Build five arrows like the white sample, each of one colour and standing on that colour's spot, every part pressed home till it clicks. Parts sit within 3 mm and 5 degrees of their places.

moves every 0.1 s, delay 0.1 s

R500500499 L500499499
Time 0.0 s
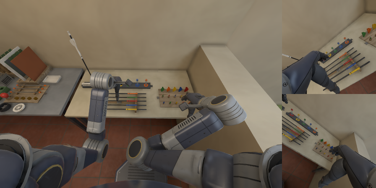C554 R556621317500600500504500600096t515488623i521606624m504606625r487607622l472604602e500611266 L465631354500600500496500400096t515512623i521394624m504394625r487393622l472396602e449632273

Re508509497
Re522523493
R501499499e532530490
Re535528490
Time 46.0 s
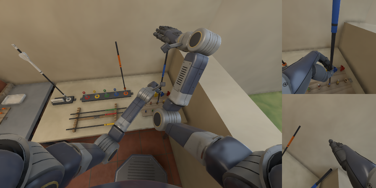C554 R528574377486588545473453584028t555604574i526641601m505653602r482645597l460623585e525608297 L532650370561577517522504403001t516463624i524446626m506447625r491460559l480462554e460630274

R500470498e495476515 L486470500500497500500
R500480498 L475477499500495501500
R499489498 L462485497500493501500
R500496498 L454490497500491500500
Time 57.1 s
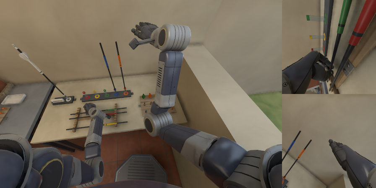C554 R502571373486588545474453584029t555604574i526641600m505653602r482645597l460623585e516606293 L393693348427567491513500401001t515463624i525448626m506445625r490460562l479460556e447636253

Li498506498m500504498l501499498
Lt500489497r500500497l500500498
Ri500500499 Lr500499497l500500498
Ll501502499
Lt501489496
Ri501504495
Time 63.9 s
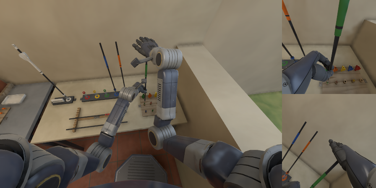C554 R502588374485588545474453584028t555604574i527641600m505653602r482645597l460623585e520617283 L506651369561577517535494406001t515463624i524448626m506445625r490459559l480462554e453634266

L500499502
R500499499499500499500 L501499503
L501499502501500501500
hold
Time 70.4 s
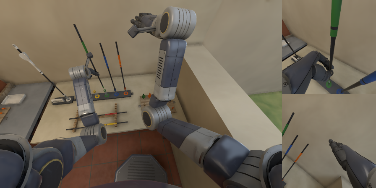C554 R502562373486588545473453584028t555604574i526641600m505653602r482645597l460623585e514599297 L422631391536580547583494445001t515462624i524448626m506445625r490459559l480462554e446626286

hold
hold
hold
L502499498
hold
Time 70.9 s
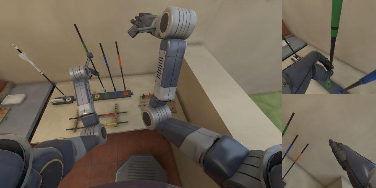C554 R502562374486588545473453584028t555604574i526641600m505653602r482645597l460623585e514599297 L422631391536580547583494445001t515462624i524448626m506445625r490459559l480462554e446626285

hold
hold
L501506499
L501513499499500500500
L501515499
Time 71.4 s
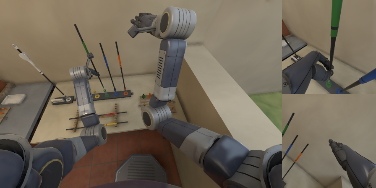C554 R502562374486588545473453584028t555604574i526641600m505653602r482645597l460623585e514599297 L422632391536580547583494445001t515462624i524448626m506445625r490459559l480462554e447627285

L501513499
L501515499
L501518499
L501522499
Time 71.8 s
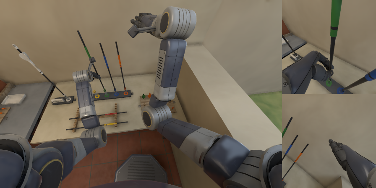C554 R502562374486588545473453584028t555604574i526641600m505653602r482645597l460623585e514599297 L422639391536581546583494445001t515462624i524448626m506445625r490459559l480462554e447628283

L501524499
L501523499
L500519499
L500515498
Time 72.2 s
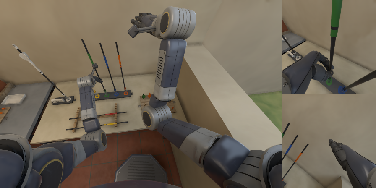C554 R502562374486588545473453584028t555604574i526641600m505653602r482645597l460623585e514599297 L423650391537581546583494445001t515462624i524448626m506445625r490459559l480462554e447629279

L501511498
L501505499
hold
Ri500500499
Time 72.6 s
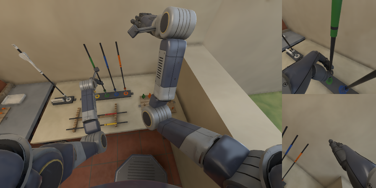C554 R502562374486588545473453584029t555604574i526641600m505653602r482645597l460623585e514599297 L422655391536581546583494445001t515462624i524448626m506445625r490459559l480462554e447630278

hold
Lt501492498i499504499m500503499l499500500
R503500499i501504495 Lt500497499i500501499m500501499l499500500
R505500499 Lt500501500i500499500m500499500l501500500
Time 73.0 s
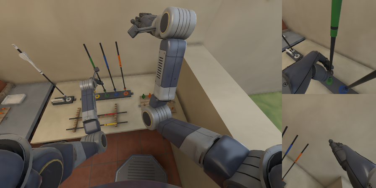C554 R503562374486588545473453584027t555604574i526639603m505653602r482645597l460623585e514599297 L422655391536581546583494445001t515463624i524448626m507444625r490459558l479462554e447630278

R506500499 Lt500502500i500498500m500498500l501500500
R506501499 Lt500503500i500497500m500497500
R507501499 Lt500504500i500496500m500495500
R508501500 L500499497t500508500i500488500m500491500r500501503l500499503
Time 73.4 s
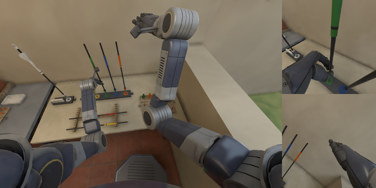C554 R504563374486588545473453584028t555604574i526640601m505653602r482645597l460623585e514599297 L422655391536581546583494445005t515465624i524446626m507443625r490459558l479462554e447630278

R509501500 L496499489t500506500m500494500r500502503
R510501499 L492498479r500501506l500500502
R510501499 L494498465l500500502
R511501500 L499499454500500501500
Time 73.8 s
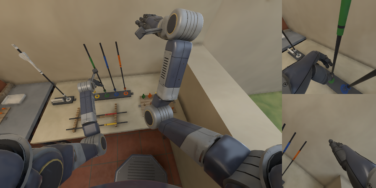C554 R508564374486588545473453584028t555604574i527640601m505653602r482645597l460623585e516600298 L420655386536581546583494445021t515472624i524435626m507435625r490460562l479462557e447631274

R513501500 L502501450498502503500i499500500r500500502
R514502500 L503502452496504505500l501499501
R515503501 L500504462495505509500r500500501
R515503501 L496505471493507512500l500499501
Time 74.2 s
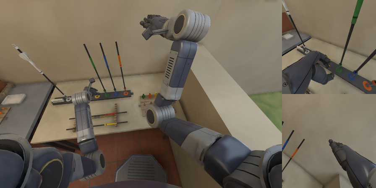C554 R514565375486588545473452584028t555604574i527641601m505653602r482645597l460623585e519601300 L420656364533585542582497443022t515472624i523434626m507435625r490460566l479461558e448636254

R514503501 L494506478492508514500l500500501
R514503501 L493507482491509514500
R514502500 L493507483491509515500
R515502500 L492506483492508515500
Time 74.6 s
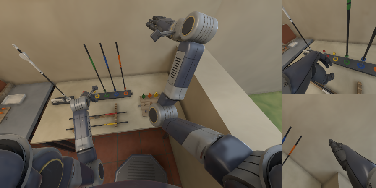C554 R519566376486588545473453584028t555604574i527641601m505653602r482645597l460623585e521601300 L417659355520593530575505434022t515472624i523435626m507435625r490460566l479461559e448636250

R515502501 L493507483491508514500
R514502501 L493507483491508515500
R514502501e503499503 L493507483492508515500
R515502500e503499503 L493507482492509514500
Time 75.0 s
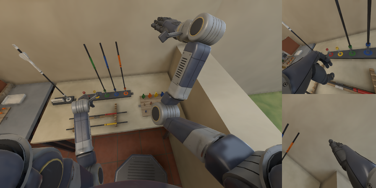C554 R526567377486588545473453584028t555604574i527641601m505653602r482645597l460623585e524601302 L412663347499599514563512423022t515472624i523435626m507435625r490460566l479461559e448636245

R514502500 L493508482491509514500
R514502500 L493508483491508515500
R514503500 L493508483492508515500
R514503501 L493508482492508515500
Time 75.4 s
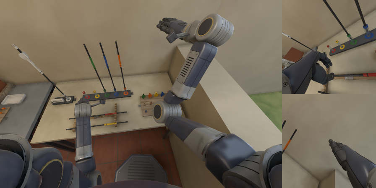C554 R532568377486588545473453584028t555604574i527641601m505653602r482645597l460623585e526601303 L408666339478597503549514414022t515472624i523435626m507435625r490460566l479461559e448635239

R513502501 L493508482492508515500
R512501500 L493508482491508514500
R510501500 L493509482491508514500
R510501500 L493509482492508515500
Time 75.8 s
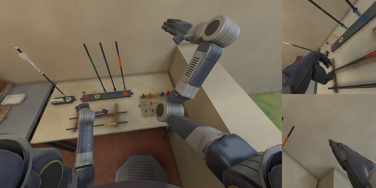C554 R537569378486588545473453584028t555604574i527641601m505653602r482645597l460623585e528601304 L404669331457590495535511407022t515472624i523435626m507435625r490460566l479461559e448634232

R509502500 L493509482492509515500
R508501500 L493509482492509514500
R508501500 L493509482492507513500
R507501499 L493511484493506513500
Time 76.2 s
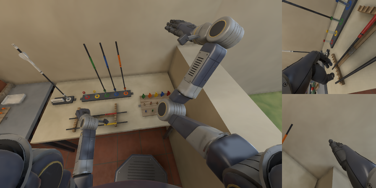C554 R540570379486588545473453584028t555604574i527641601m505653602r482645597l460623585e530602304 L400673324439579492522507403022t515472624i523435626m507435625r490460566l479461560e447632226

R505501499 L495517488494506510500
R504500499 L497523491496504506500
R504500499 L498524495498502503500
R504500500 L500520498
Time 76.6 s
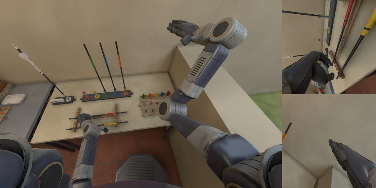C554 R542571379486588545473453584028t555604574i527641600m505653602r482645597l460623585e531602305 L397680319427568490513500401022t515472624i523435626m507435625r490460566l479461560e446630222

L500511499
hold
R500499498 L500499499
hold
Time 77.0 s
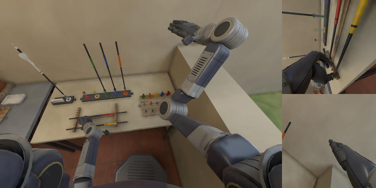C554 R543571379486588545473453584028t555604574i527641600m505653602r482645597l460623585e531602305 L397685319427567491513500401022t515472624i523435626m507435625r490460566l479461560e447631222

hold
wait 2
L499499500
hold
hold
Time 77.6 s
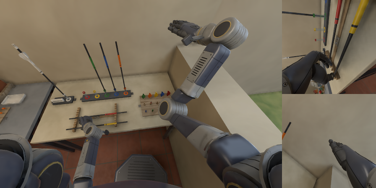C554 R543571379486588545473453584028t555604574i527641600m505653602r482645597l460623585e531602305 L397685319427567491513500401022t515472624i523435626m507435625r490460566l479461560e447631222

hold
L501508499
L501516499
L501517499
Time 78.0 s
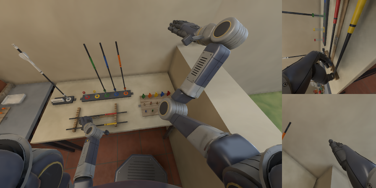C554 R543571379486588545473453584028t555604574i527641600m505653602r482645597l460623585e531602305 L397688319427567490513500401022t515472624i523435626m507435625r490460566l479461560e447631223

L501514499
L501509499500500501500
hold
hold
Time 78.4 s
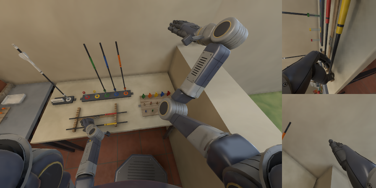C554 R543571379486588545473453584028t555604574i527641600m505653602r482645597l460623585e531602305 L397693319426567490513500401022t515472624i523435626m507435625r490460566l479461560e447631224

hold
Lt500494500i500506500m500504501
hold
Li500507500m500505500
Lt500495500i500507500m500506500
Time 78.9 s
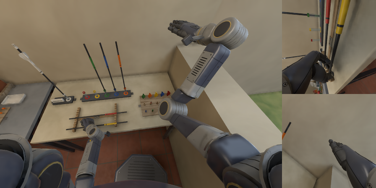C554 R543571379486588545473453584028t555604574i527641600m505653602r482645597l460623585e531602305 L397693319426567490513500401012t515467624i523440626m507439626r490460566l479461560e447631224

Lt500495500i500507500m500506500
Lt500495500i500507500m500506500
Lt500495500i500505499m500506499
Lt501495498m500503498
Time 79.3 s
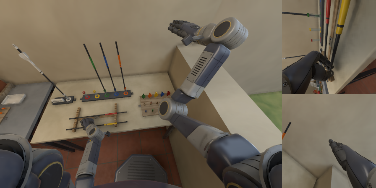C554 R543571379486588545473453584028t555604574i527641600m505653602r482645597l460623585e531602305 L397693319426567490513500401003t515464625i524447627m507445626r490460566l479461560e447631224

Lt501490496i499505497m499504497r500499498l500499498
Lt501486494i498506497m499505496r500500497l501500497
Ll501500497
Ri500500499 Lm500506498r500500497l501500498
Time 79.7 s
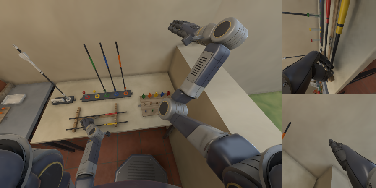C554 R543571379486588545473453584029t555604574i527641600m505653602r482645597l460623585e531602305 L397693319426567490513500401001t515462624i524448625m506445625r490460564l479461557e447631224

Lt500491498i499504499m500504499r500500497l501500498
Ll500500498
Ri500504495 Lr500500497l500500498
Ll501501499
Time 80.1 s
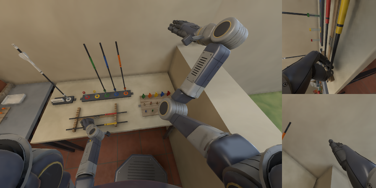C554 R543571379486588545473453584027t555604574i526639603m505653602r482645597l460623585e531602305 L397693319426567490513500401001t515463625i524447626m506445625r490460561l479461555e447631224

hold
hold
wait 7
L500489499
L500478500
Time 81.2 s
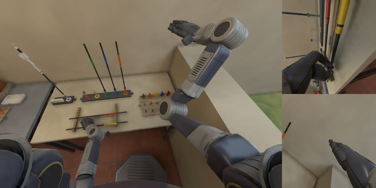C554 R543571379486588545473453584028t555604574i526640601m505653602r482645597l460623585e531602305 L397693319426567490513500401001t515463625i524447626m506445625r491460559l480461554e447631224

L502471500501500498500
L505469501501500495500
L510473503501500492500
L515480505502500489500
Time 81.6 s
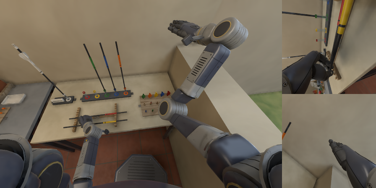C554 R543571379486588545473453584028t555604574i526640601m505653602r482645597l460623585e531602305 L399680320430571491513500401001t515463625i524447626m506445625r491460559l480461554e447630221

L520483506503500485500
L522483507503500483500
L523482508503500482500
L523482508503500482500
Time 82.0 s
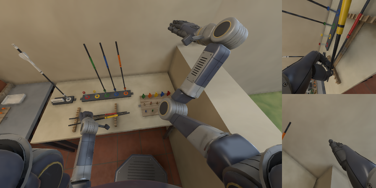C554 R543571379486588545473453584028t555604574i526641601m505653602r482645597l460623585e531602305 L407674322445583494513501401001t515463625i524447626m506445625r491460559l480461554e447631222

L522483508504500482500
L522483508504500482500
L522483507503500482500
L522483507503500482500
